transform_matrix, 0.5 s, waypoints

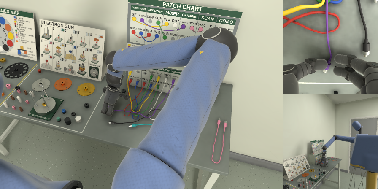R 698 66 863, 0 17 -98, -100 4 0, 14, tips 0 -19 159, 15 18 160, -15 17 160. Base. Camera 24 -310 1843, 63 19 -75, 29 -96 0
matrix: -0.043 -0.999 0.003 0.698 -0.984 0.043 0.174 0.066 -0.174 0.005 -0.985 0.863; gripper: 0.014; thumb: 0.000 -0.019 0.159; index: 0.015 0.018 0.160; middle: -0.015 0.017 0.160
base: 0.000 0.000 0.000

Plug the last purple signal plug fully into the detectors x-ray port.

matrix: -0.241 -0.970 0.040 0.700 -0.955 0.244 0.167 0.076 -0.171 0.002 -0.985 0.856; thumb: 0.000 -0.019 0.158; index: 0.015 0.017 0.160
